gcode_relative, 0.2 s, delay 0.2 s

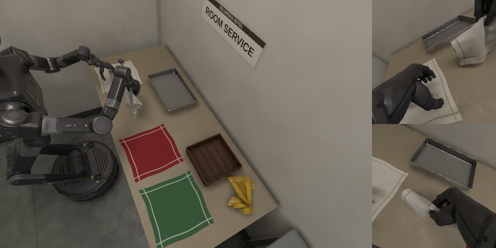R 535 11 956, -37 29 -88, 92 -1 -39, 0, tips 16 44 122, 20 58 125, 4 56 124, -13 54 122, -28 56 109. L 450 238 902, -1 -23 -97, -100 0 1, 60, tips 15 -10 124, 21 -84 125, 4 -85 125, -13 -85 122, -28 -87 109. Base. Camera 403 -901 1875, 31 47 -82, 89 -45 8

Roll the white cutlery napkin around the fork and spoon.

T1 G91 G1 X-5.1 Y-0.3 Z-11.5 A-0.4 B1.1 C0.0 S0.0
T2 G91 G1 X0.0 Y0.0 Z0.0 A0.0 B0.0 C0.0 S59.8
